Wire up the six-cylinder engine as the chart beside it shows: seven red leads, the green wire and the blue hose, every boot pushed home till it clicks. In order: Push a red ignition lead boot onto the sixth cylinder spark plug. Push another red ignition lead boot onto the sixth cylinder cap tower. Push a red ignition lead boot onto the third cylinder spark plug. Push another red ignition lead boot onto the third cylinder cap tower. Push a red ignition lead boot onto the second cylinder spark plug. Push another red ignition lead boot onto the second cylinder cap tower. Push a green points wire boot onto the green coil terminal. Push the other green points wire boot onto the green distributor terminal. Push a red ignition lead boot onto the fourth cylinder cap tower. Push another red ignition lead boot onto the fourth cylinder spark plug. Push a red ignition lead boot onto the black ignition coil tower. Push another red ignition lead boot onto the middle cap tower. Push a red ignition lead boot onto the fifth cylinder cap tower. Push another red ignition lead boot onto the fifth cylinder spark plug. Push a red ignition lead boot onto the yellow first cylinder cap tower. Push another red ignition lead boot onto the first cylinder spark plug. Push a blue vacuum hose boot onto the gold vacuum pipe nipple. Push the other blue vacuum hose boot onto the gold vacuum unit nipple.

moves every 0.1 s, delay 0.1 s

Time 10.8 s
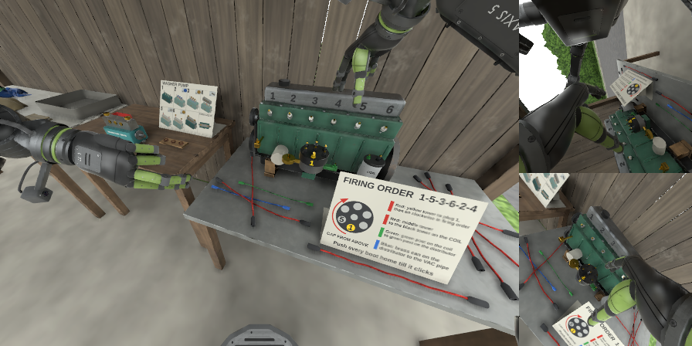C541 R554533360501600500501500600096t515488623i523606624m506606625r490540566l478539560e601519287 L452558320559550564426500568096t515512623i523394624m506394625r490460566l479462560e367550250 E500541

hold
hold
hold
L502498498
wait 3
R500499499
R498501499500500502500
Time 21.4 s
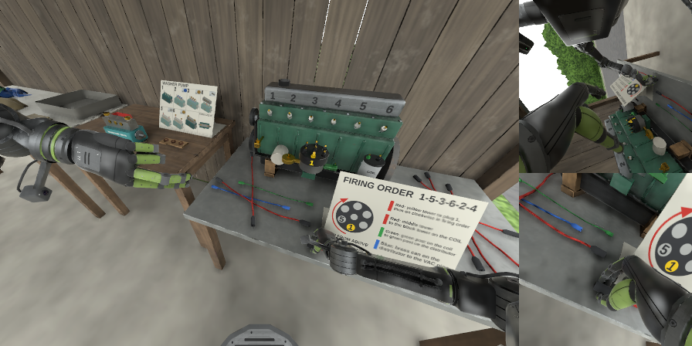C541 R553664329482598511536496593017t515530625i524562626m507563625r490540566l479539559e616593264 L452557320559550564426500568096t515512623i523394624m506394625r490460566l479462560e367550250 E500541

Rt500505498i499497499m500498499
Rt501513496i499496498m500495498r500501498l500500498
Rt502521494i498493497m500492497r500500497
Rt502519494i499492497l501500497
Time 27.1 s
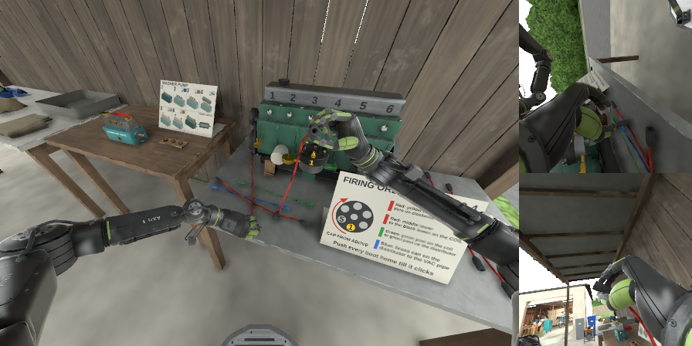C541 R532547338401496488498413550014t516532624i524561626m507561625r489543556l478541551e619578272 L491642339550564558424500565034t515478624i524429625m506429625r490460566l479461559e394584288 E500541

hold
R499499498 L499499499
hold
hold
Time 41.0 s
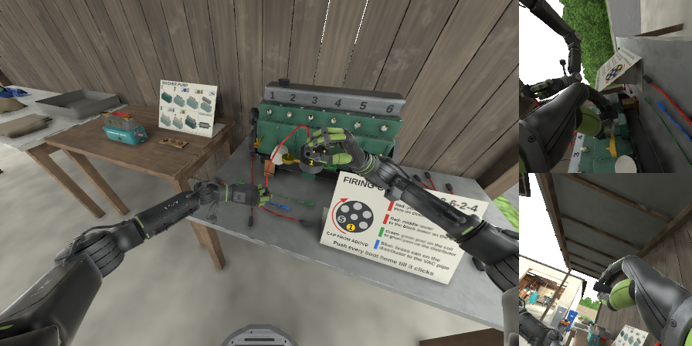C541 R533562340401515507486401507013t514532624i523560625m507562625r489543556l478541551e617581272 L503623362565539565425521563014t514467624i524441626m507437625r490457556l478458551e407595291 E500541

R500514501517506493500 L485459496499500496500
R500512501517506493500t504528489i498486495m498486494 L485461496500500496500
R501511502517506494500 L485464496500499496500
R500509502517506494500 L486466496500499497500t505470488
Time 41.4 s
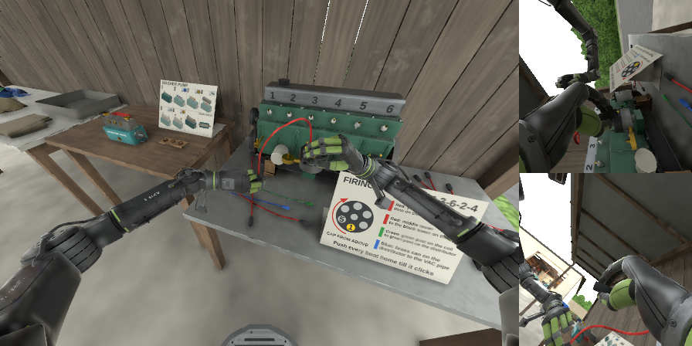C541 R533568341404521520476404484013t514532624i524560625m506561625r489543556l478541551e616583272 L497605360567536565426527561014t514467624i524441626m507437625r490457556l478458551e399589289 E500541

R500508501517506494500 L486467496500499497500
R500506501517506494500 L487469496500499497500
R500505502517506494500 L488472496500499498500
R500503502517506494500 L489474496
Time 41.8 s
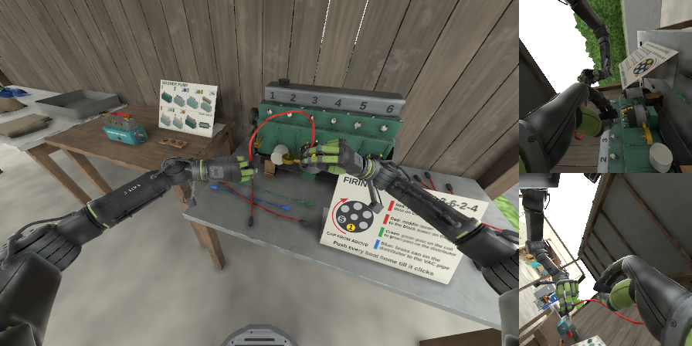C541 R534572343409522534465414462013t514532624i524560625m505561625r489543556l478541551e616583272 L491591359567533566426530560013t514467624i524440626m507437625r490457556l478458551e393583287 E500541

R501502502517506494500 L489476496500499499500
R501501502517506494500 L490478496501499499500
R500500501517506494500 L490480496t506470487m498515493
R500498501517507495500 L491482496501499500500
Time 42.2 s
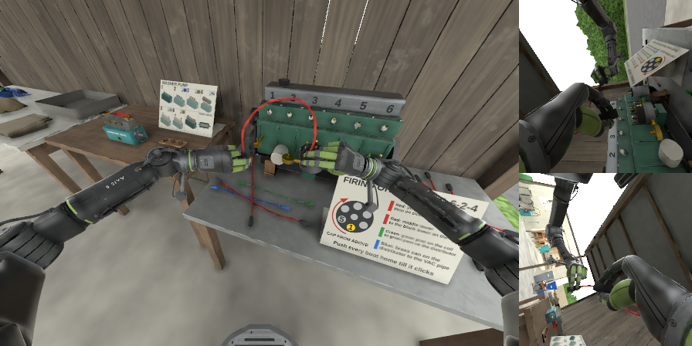C541 R534574345414520548454430446013t514532624i524560625m505561625r489543556l478541551e617583271 L486581358567532567425531559013t514467624i524440626m507437625r490457556l478458551e389578285 E500541

R500496502517507495500 L492484496
R500495502517506494500 L493486496501499501500
R500494502517506494500 L493488497501499501500
R500492502517506494500 L494490497501499501500
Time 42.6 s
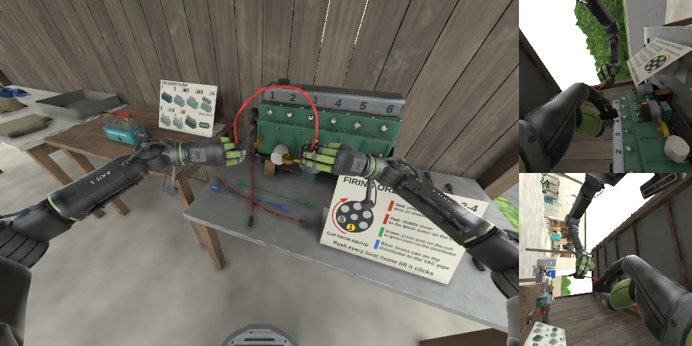C541 R535573347421513560443450435013t514532624i524560625m505561625r489543556l478541551e618583269 L483574357565532569424530558013t516467625i524440626m506438625r490457556l478458551e386575284 E500541

R500492502517507494500t505528488 L495492496501499502500
R500490502517507495500 L495494496501498502500
R500490502517506495500e503495498 L495495496502498502500
R500489502517506494500 L496497496502499503500
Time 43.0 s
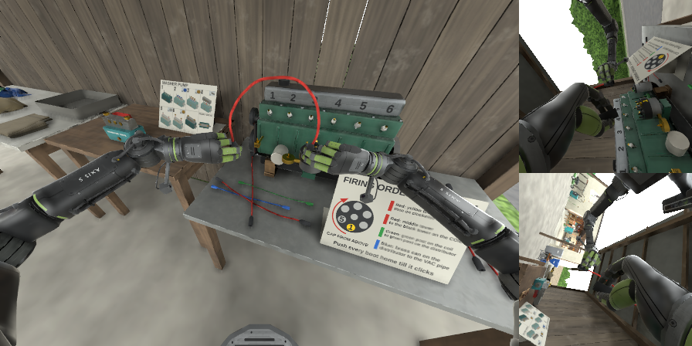C541 R535569349428503570432473431013t515532624i524560625m505561625r489543556l478541551e619582268 L481571356563533570422527557013t516467625i524440626m506438625r490457556l478458551e384572282 E500541

R500488502517507494500 L497499497502499503500
R500487502517507495500 L498500497502499503500t503471487i497517493
R500486502517506495500 L499501497502499503500
R500486502516506494500 L499502497502499504500
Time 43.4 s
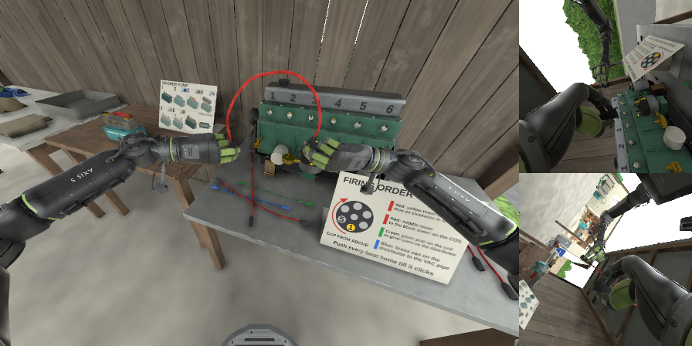C541 R536564350435490575425497435013t515532624i524560625m505561625r489543556l478541551e621580267 L479571355560533573420522556013t516467624i525440626m506438625r490457556l478458551e382570281 E500541

R500485502517507494500 L499504497502499504500
R499485501517507494500 L500505497502499504500
R499486501517507495500 L500506497502499504500
R500487501516506495500 L500505497502499504500
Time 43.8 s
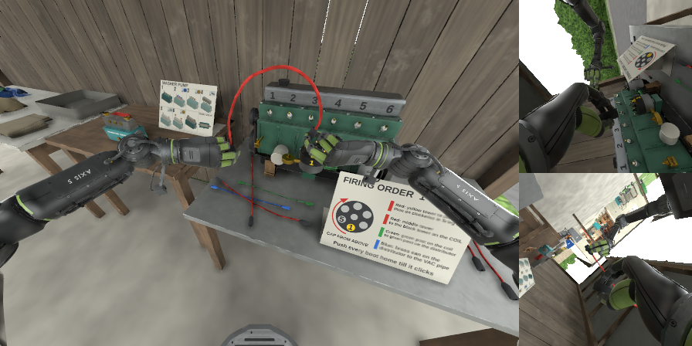C541 R536558352441477577419519444013t515532624i524560625m505561625r489543556l478541551e621579266 L479573354557534575418516555013t515468624i525441626m506438625r490457556l478458551e381568280 E500541

R500489501514505495500 L500505498501499503500
R500490501511505496500 L501504498
R500492500507503498500 L501504498
R500495499504501499500
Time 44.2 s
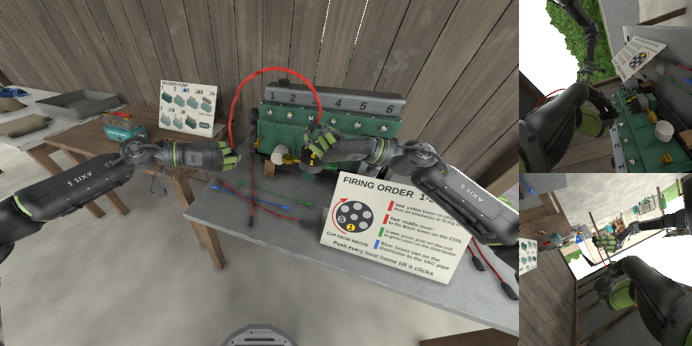C541 R536553353445465576417536457013t515532624i524560625m505561625r489543556l478541551e622578266 L479575354555536576417511554013t515468624i525441626m506438625r490457556l478458551e381567280 E500541

hold
hold
B501500499
B506500493
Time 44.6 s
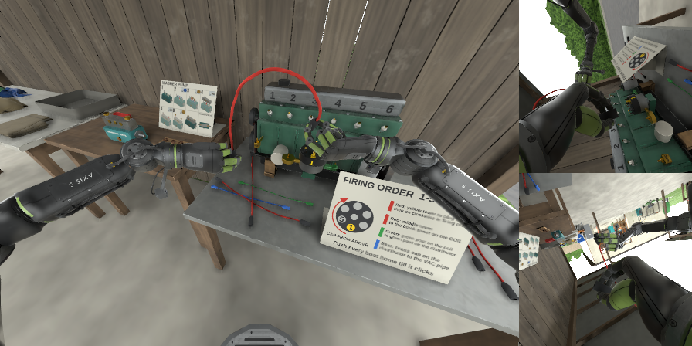C541 R536551353445462575417538459013t515532624i524560625m505561625r489543556l478541551e622578266 L479576354555536576417511554013t515468624i525441626m506438625r490457556l478458551e381567280 E500541

B517500481
R500500502 B529499467
B539498456
B547497448
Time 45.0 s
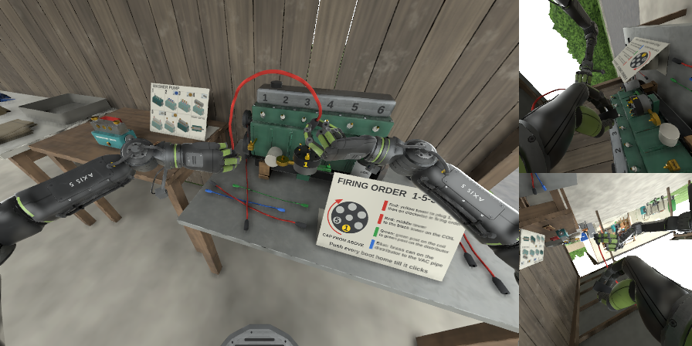C541 R536551353445462575417539459013t515532624i524560625m505561625r489543556l478541551e622579269 L479575354555535576417511555013t515468624i525441626m506438625r490457556l478458551e381568282 E500541

B550497444
B551497442
B548497445
Rt503527489i497485494 B542497452
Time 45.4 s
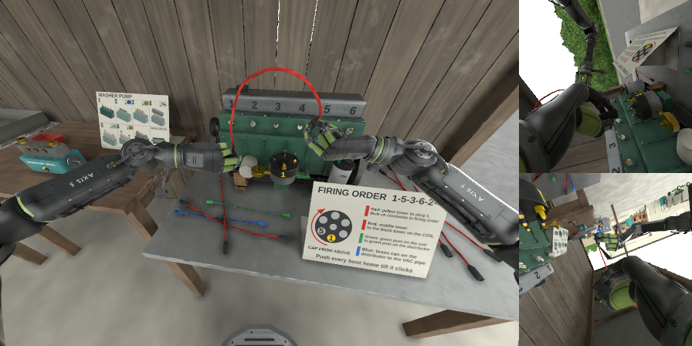C541 R536552353445463575417538459013t515532624i524560625m505561625r489543556l478541551e622578266 L479576354555536576417512554013t515468624i525441626m506438625r490457556l478458551e381568280 E500541

B534498461
B524499473
L499498496501500500500 B512500486
hold
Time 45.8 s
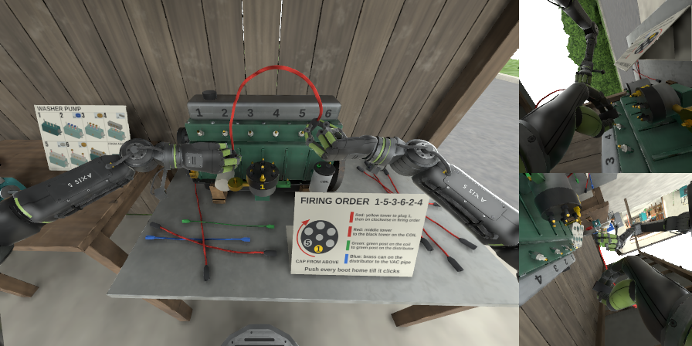C541 R536552352445463575417538458013t515532624i523560625m505561625r489543556l478541551e621578265 L479576353555536576417512555013t515468624i525441626m506438625r490457556l478458551e380567278 E500541

hold
hold
hold
Lt504470488i495517493m500513494
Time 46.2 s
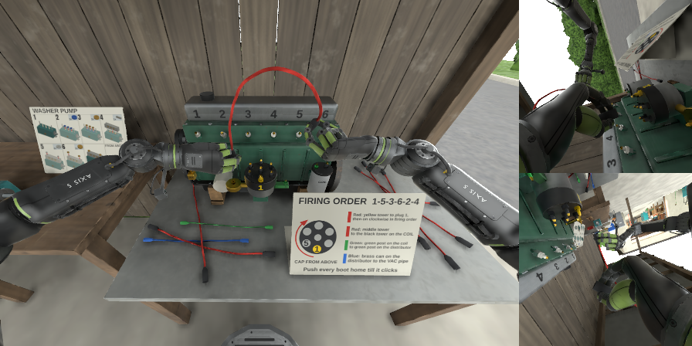C541 R536551353445462575417538459013t515532624i523560625m505561625r489543556l478541551e622578267 L479576353555535576417511555013t515468624i525441626m506438625r490457556l478458551e381567280 E500541

hold
L500498498
hold
hold
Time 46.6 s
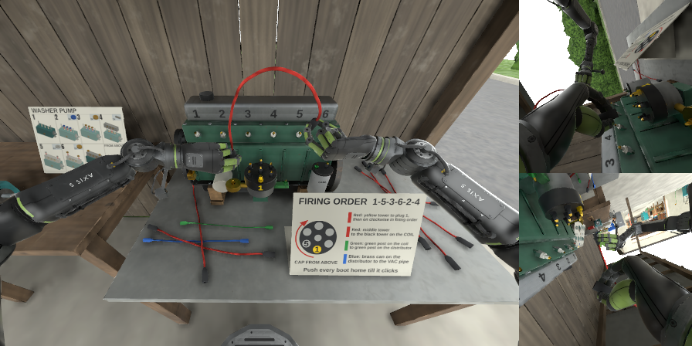C541 R536552353445463575417538459013t515532624i523560625m505561625r489543556l478541551e621578266 L479576354555535576417511555013t515468624i523440626m507438625r490457556l478458551e381568280 E500541

hold
hold
hold
hold
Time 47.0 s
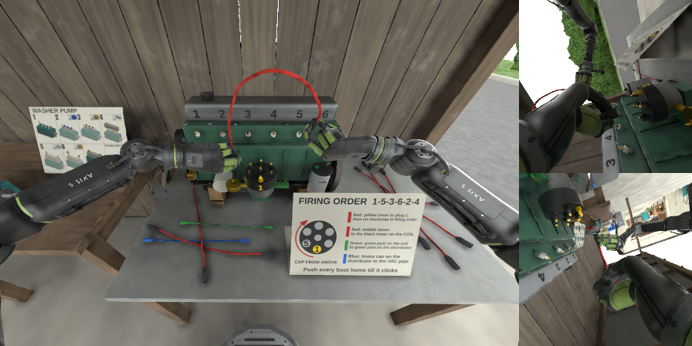C541 R536552353445463575417538459013t515532624i523560625m505561625r489543556l478541551e621578267 L479576354555535576417511555013t515468624i523440626m507438625r490457556l478458551e381568280 E500541

hold
hold
hold
hold
hold
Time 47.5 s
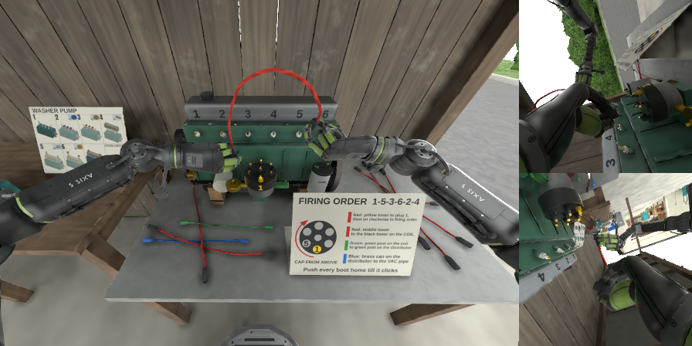C541 R536552353445463575417538459013t515532624i523560625m505561625r489543556l478541551e621578267 L479576354555535576417511555013t515468624i523440626m507438625r490457556l478458551e381568280 E500541

hold
R506503507499500497500 L506500506499500500500
R513508516497500493500 L514502514499501500500
R520513524497500492500 L521504522499501500500
R526517527497500493500 L525505526
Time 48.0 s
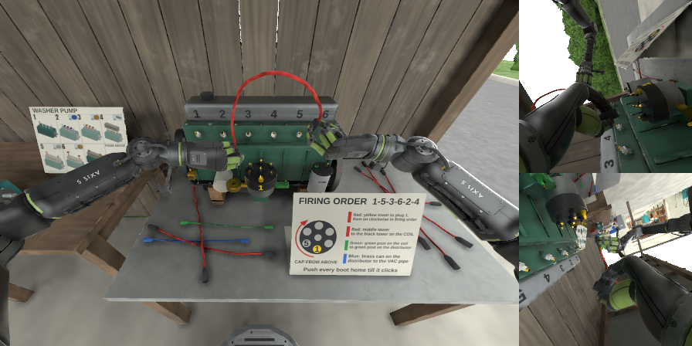C541 R539554357443467575419541458013t515532624i523560625m505561625r489543556l478541551e621577268 L482577357555536575417512555013t515468624i523440626m507438625r490457556l478458551e384568284 E500541

R529518527498501496500 L526505527
R530517526500501499500 L526504527500500500500
R529517524502502503500t502527489m500486493 L524504525
R527516522503502506500 L521504523501500500500
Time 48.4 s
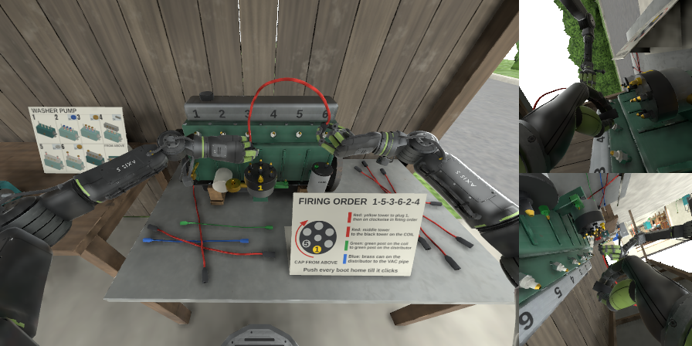C541 R551562368442473577422545457013t515532624i523560625m505561625r489543556l478541551e618578272 L493579369555537575418512555013t515468624i523440626m507438625r490457556l478458551e396570295 E500541

R521515520503502506500 L516503518502499500500
R515511519503501505500 L511501512502499500500
R507508515 L505500506
R500504511 L502499502501500500500
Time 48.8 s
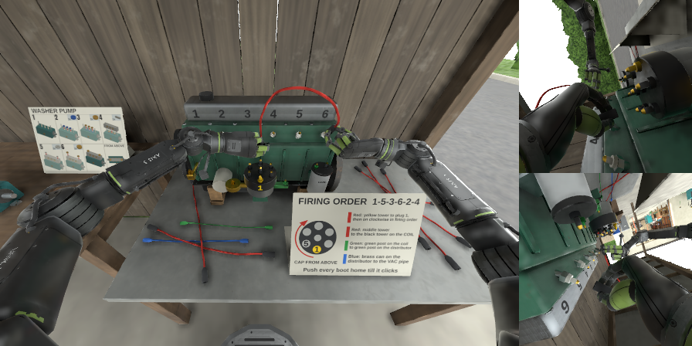C541 R561569377446465576418541460013t514532624i523560625m505561625r489543556l478541551e613583276 L501581377555536575417511555013t515468624i523440626m507438625r490457556l478458551e405571301 E500541

R498501505
L499498499
R499499499500501500500 Lt503470488i498517493
hold
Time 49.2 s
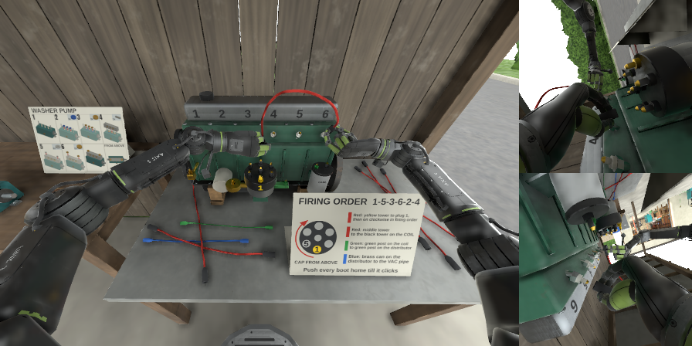C541 R562570381446464576418541460013t514532624i523560625m505561625r489543556l478541551e611583279 L502581378555536576417511555013t515468624i523440626m507438625r490457556l478458551e406571301 E500541

hold
R499498498
hold
hold
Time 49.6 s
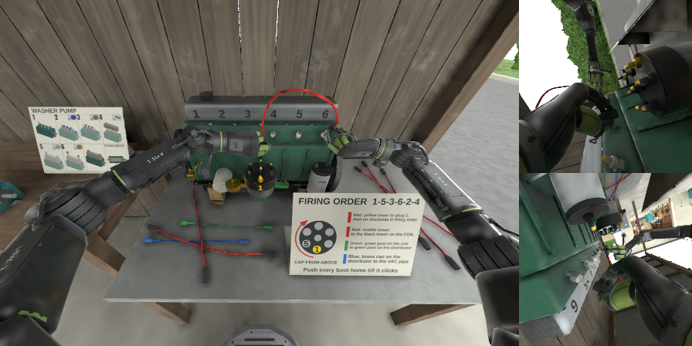C541 R561570381446464576417541461013t514532624i523560625m505561625r489543556l478541551e611584279 L501581378555535576417511555013t514468625i525441626m507438625r490457556l478458551e406571301 E500541

R499500500
R500501502499499501500
R499502503
R499502503
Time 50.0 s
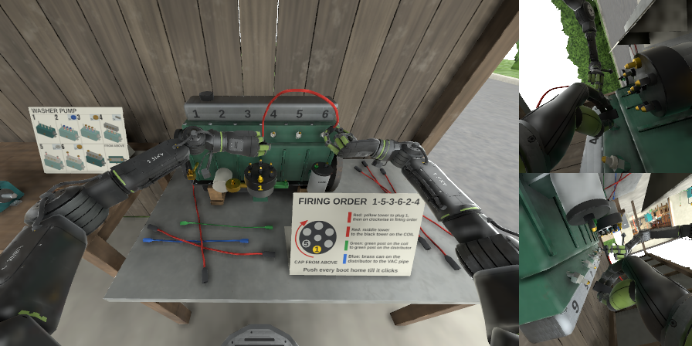C541 R562571382446464576417539460013t514532624i523560625m505561625r489543556l478541551e610584280 L501581378555535576417511555013t514468625i525441625m507438625r490457556l478458551e406571301 E500541

R499502502500500501500
R499501502
R499501502
R499501502 Lt506470488i496516494
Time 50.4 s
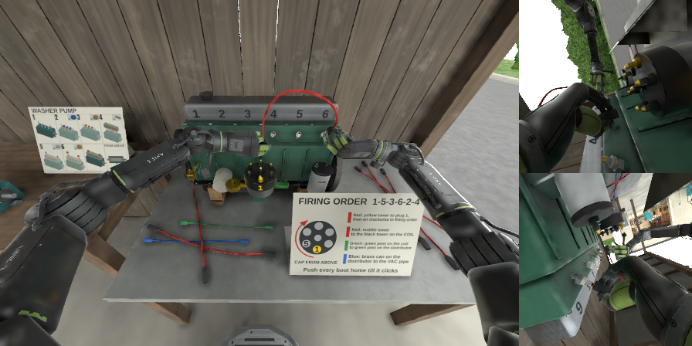C541 R562572383446464576417538460013t514532624i523560625m505561625r489543556l478541551e608584281 L501581378555536576417511555013t514468625i525441625m507438625r490457556l478458551e406571301 E500541

R499502502
R499502502
R499502502
R499501502
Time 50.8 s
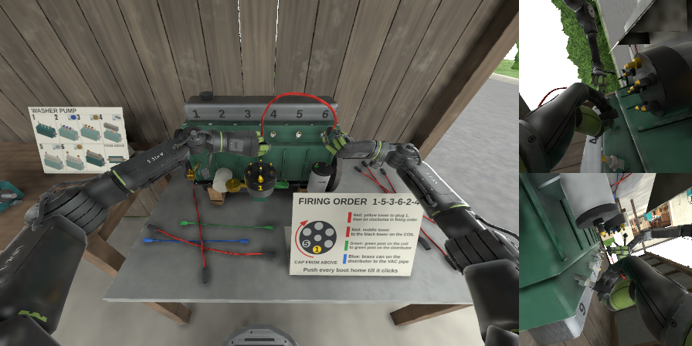C541 R562574385446464576417538460013t514532624i523560625m505561625r489543556l478541551e607584282 L501581378555535576417511555013t515468625i523440626m507438625r490457556l478458551e406571301 E500541

R499502502
R499503502
R499498499
hold
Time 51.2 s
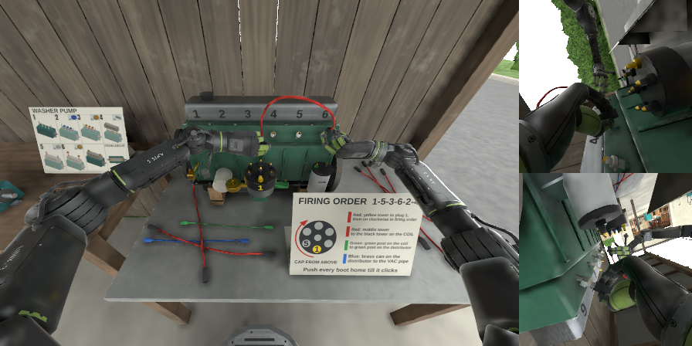C541 R562574386446464576417539460013t513532624i523560625m505561625r489543556l478541551e606584284 L501581378555535576417511555013t515468625i523440626m507438625r490457556l478458551e406571302 E500541

hold
hold
hold
hold
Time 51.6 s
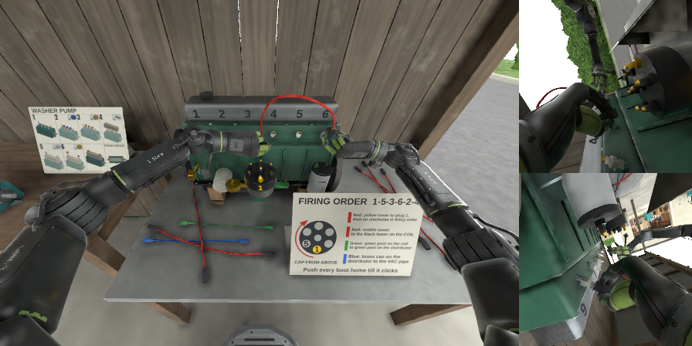C541 R562574385446464576417538460013t514532624i523560625m505561625r489543556l478541551e607584283 L501581378555536576417511555013t515468625i523440626m507439625r490457556l478458551e406571301 E500541

hold
hold
R500500499500499502500t505531487i498483493m500484492
R500501500500497504500t505534484i497482492m500483491
R499502501499497505500i497481492m500482491
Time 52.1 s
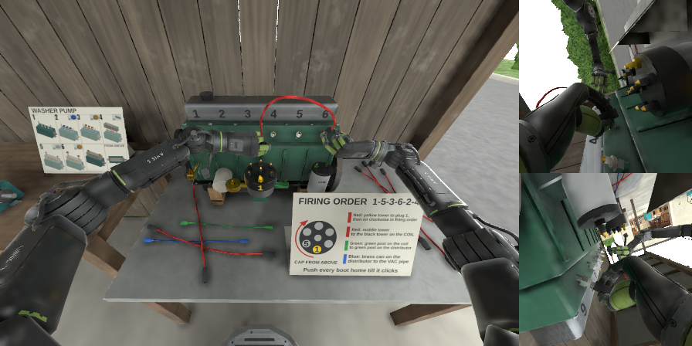C541 R562574385446463576417538459013t514532624i524560625m505561625r489543556l478541551e606584283 L501581378555535576417511555013t516468625i523440626m507439625r490457556l478458551e406571301 E500541

R499503501499498504500 Lt503471488i498517493
R499504503t506534484
R499505505500500501500t507535484
R500505505
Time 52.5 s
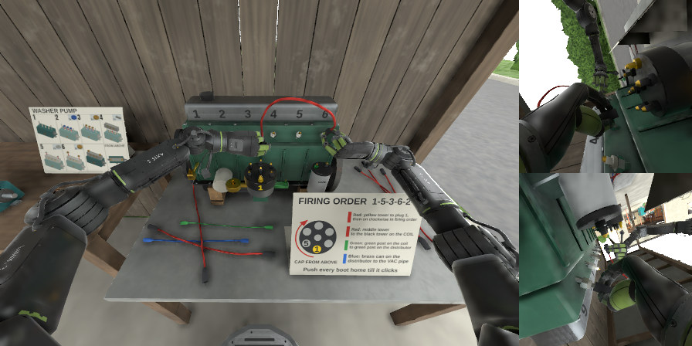C541 R562575386446461574416533456013t513532624i524559625m507561625r489543556l478541551e603585286 L501581378555535576417511555013t515468625i525440626m507438625r490457556l478458551e406571302 E500541

R500506506
R500508508
R500509509t510535483
R501510510
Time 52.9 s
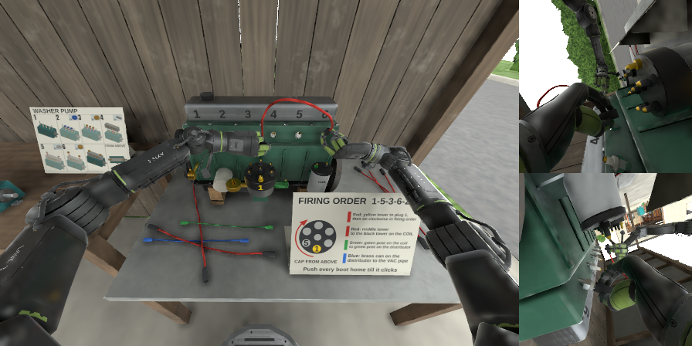C541 R562576388445459573416532455013t511533624i524558625m507562625r489543556l478541551e601585290 L501581379555535576417511555013t515468625i525441626m507438625r490457556l478458551e407572303 E500541

R500509509
R500510509498501499500t508535483i496484493m499482491
R501509508
R501505505
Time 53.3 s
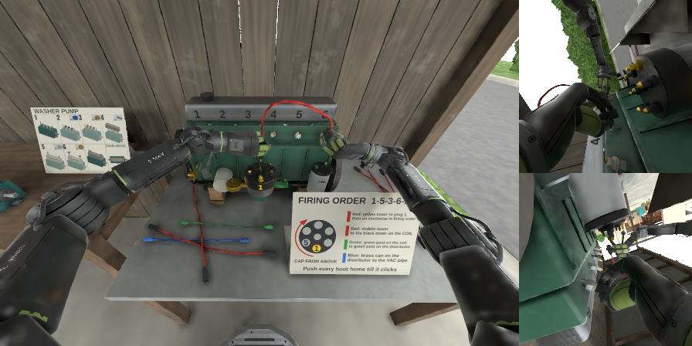C541 R562577389445459573417532455012t510533624i523558625m507562625r489543556l478541551e599584292 L502581379555535576417511555013t514468625i525441626m507438625r490457556l478458551e407572303 E500541

R500501500
R500499498
R500497497
Lt505470487m498513494
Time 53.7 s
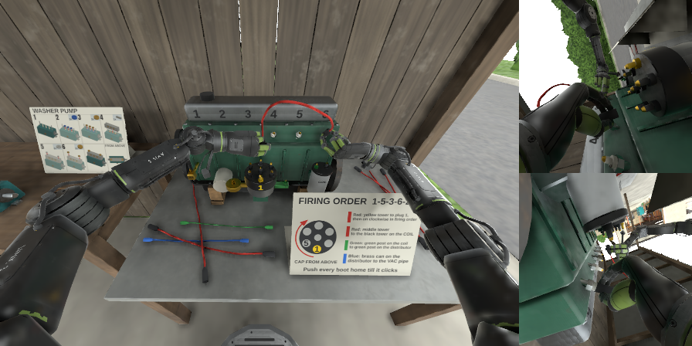C541 R562577388445460574417532455012t510533624i522559625m509562625r489543556l478541551e601585289 L501581379555535576417511555013t514468625i525441626m507438625r490457556l478458551e407572302 E500541

hold
hold
hold
hold
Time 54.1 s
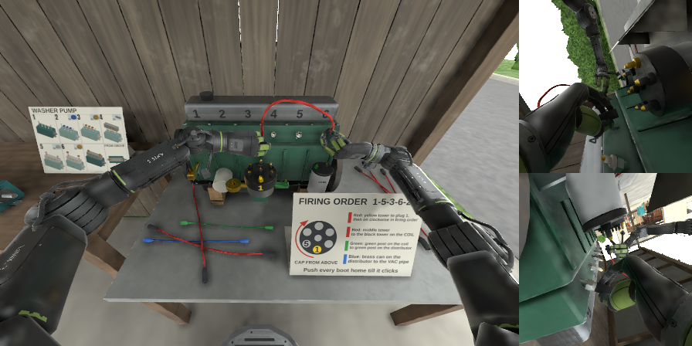C541 R562576387445461574416532455013t511533624i522559625m509562625r489543556l478541551e602585287 L501581378555535576417511555013t514467624i525441626m506438625r490457556l478458551e406571301 E500541

Rt507535483m496483492
R500498498
R501497498
hold
R500497497
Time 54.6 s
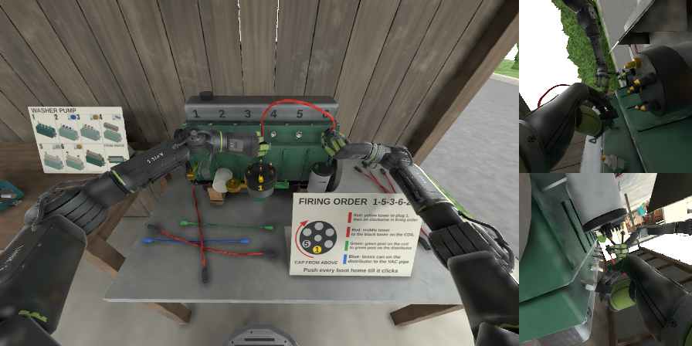C541 R562577387445461574416532455013t511533624i522559625m506562625r489543556l478541551e602585287 L501581378555536576417511555013t514467624i525441626m506438625r490457556l478458551e406571301 E500541

Rt506534483 Lt506470487
hold
hold
hold
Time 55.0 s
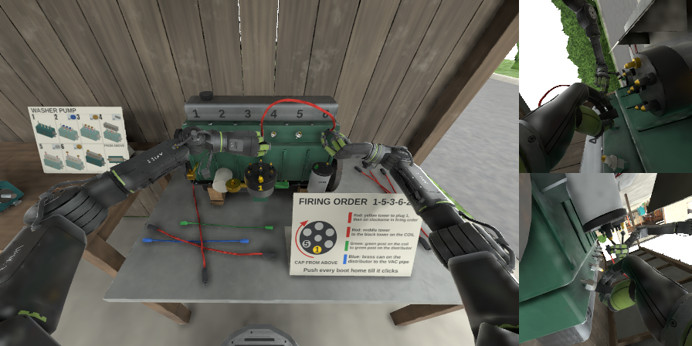C541 R562577387445461574416532455013t511533623i522559625m506562625r489543556l478541551e602585287 L501581378555535576417511555013t515467624i525440626m506438625r490457556l478458551e406571301 E500541

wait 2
Rt505534484
hold
Lt505471488i496518493m500512495
hold
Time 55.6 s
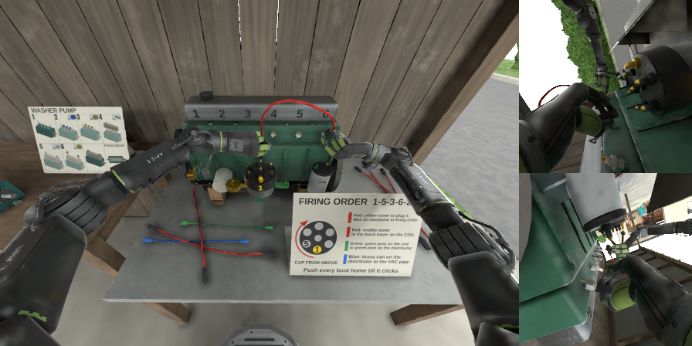C541 R562577387446461574416532455013t511533623i522559625m506562625r489543556l478541551e602585286 L501581378555535576417511555013t515467624i525440626m506438625r490457556l478458551e406571301 E500541

hold
Rt504534484
hold
hold
hold
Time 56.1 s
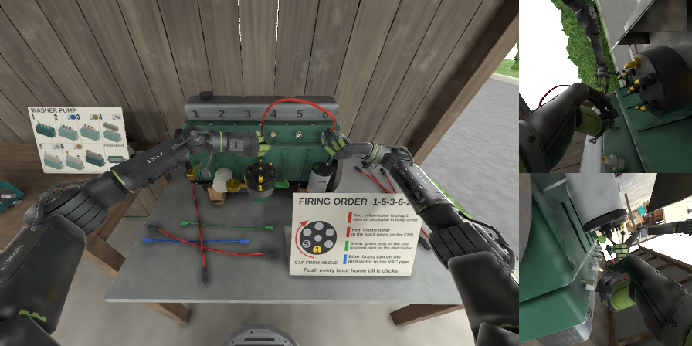C541 R562577387446461574416532455013t510533623i522559625m506562625r489543556l478541551e602585286 L501581378555535576417511555013t515467625i526440626m507438625r490457556l478458551e406571301 E500541

hold
hold
Rt502529487i499485494m500485492
R501497496t500513496i500494498m500493497
Rt500499500i500501500m500501500
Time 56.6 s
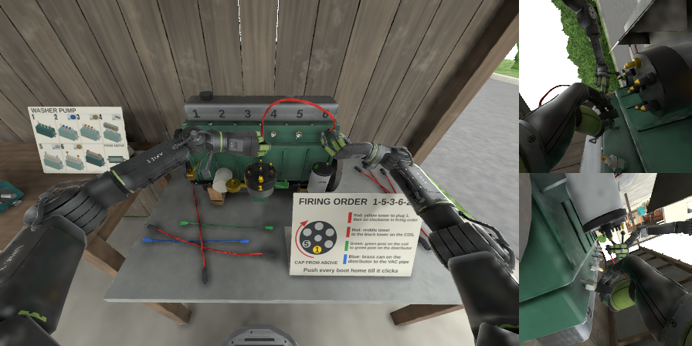C541 R562577387446461574416532455013t510533623i522559625m507562625r489543556l478541551e602585286 L501581378555535576417511555013t515467625i526441626m507438625r490457556l478458551e406571301 E500541

R502497494t500497500i499503500m499502500
R509499485t500496500i499504500m499504500
R517503476t502485500i500514500m499513499r500498503l500499503
R525506467t503476500i501525500m500526498r500499503
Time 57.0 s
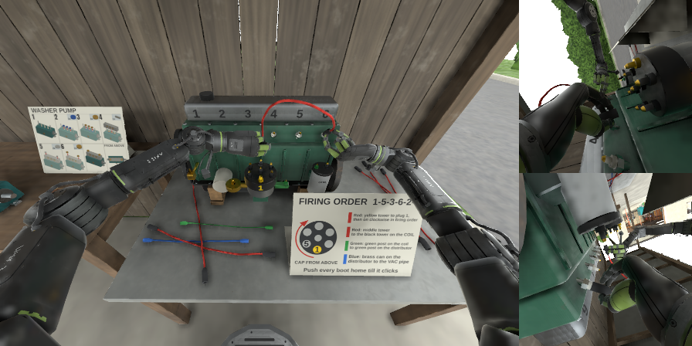C541 R565577383446461574416532456021t510529624i521564625m506567626r489543556l478541551e605586284 L501581378555535576417511555013t515467625i526441626m507438625r490457556l478458551e406571301 E500541

R528505461t504478500m500520499r501498506l501498506
R526498463501498499500t503487500i501512500m501510500r500500504 L497502498501500500500
R519488470502497498500i501504500r500500504l501500503 L495504497502499501500
R508472479502497498500r500500502l500500502 L493505497501499502500
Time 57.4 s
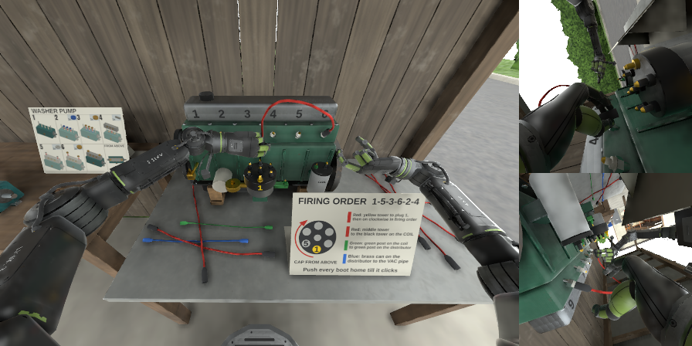C541 R576577368444461573417533455067t514506624i523587625m506589625r490541562l478539557e615587270 L501582378555535576417510555013t515467625i526441626m507438625r490457556l478458551e405572301 E500541

R500460486r500500502 L492503496500500502500i494518492m499513494
R498459488500500501500r500500502l500500502 L495503497500501502500
R499467486499502502500l501500501 L500504499499501501500
R501480489r500499501 L503507502498501501500
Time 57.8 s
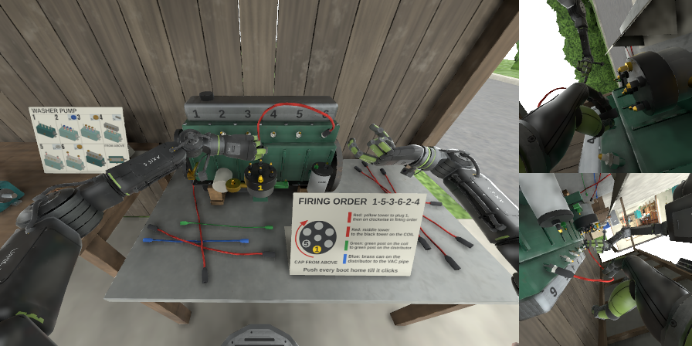C541 R577562362444461573418534454069t515505624i523588625m506589625r490541565l478539559e621582265 L499584377554536576417507555013t516467625i522440626m506439625r490457556l478458551e404572300 E500541

R501490493499501501500r500499501 L503509503498501501500
L501507502
Lt502471488m499510496
hold
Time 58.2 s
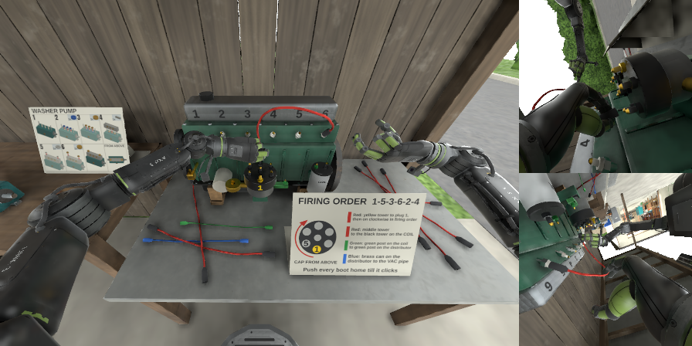C541 R577559360445461574416532455069t515505624i523588625m506589625r490540566l479539559e623579261 L500588378554539575417508556013t517468625i521440626m506440625r490457556l478458551e406573301 E500541

hold
hold
hold
Lt500471488
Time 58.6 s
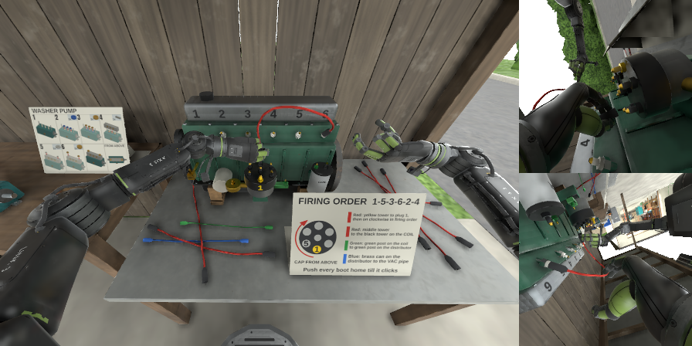C541 R577559360445461574417532455069t515505624i523588625m506589625r490540566l479539559e623579261 L500588378554538575417508556013t517468625i521440626m505440625r490457556l478458551e406573301 E500541

R498499499
hold
hold
hold
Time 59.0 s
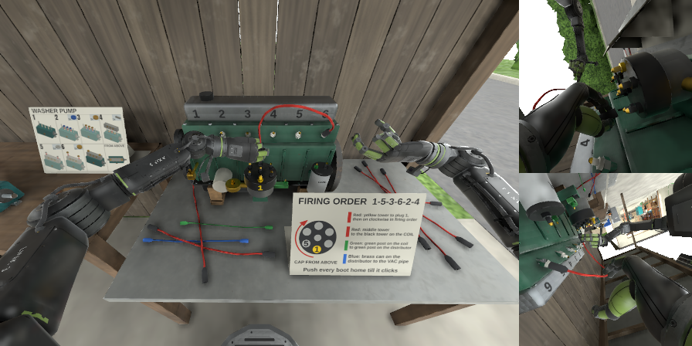C541 R577559360445461574417532455069t515505624i523588625m506589625r490540566l479539559e623580261 L500588378554538575417508556013t515467625i521440626m505439625r490457556l478458551e406573301 E500541

hold
hold
L499500499
L499502499499501502500t501471488i499519492m500511495
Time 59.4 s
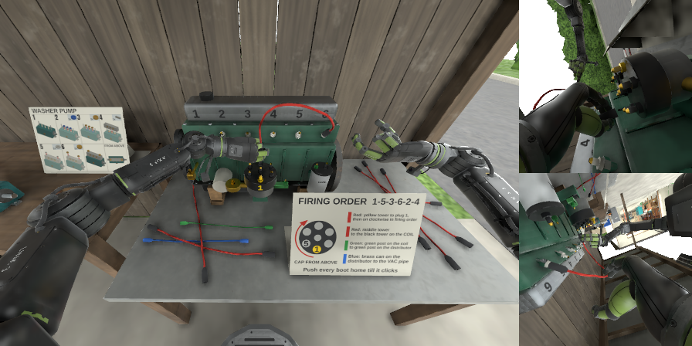C541 R577559360445461574417532455069t515505624i523588625m506589625r490540566l479539559e623580261 L500588378554538575417508556013t515467624i521440626m505439625r490457556l478458551e406573301 E500541

L499503499498501503500
L499503499498501504500
L499504499499501504500
L499504499
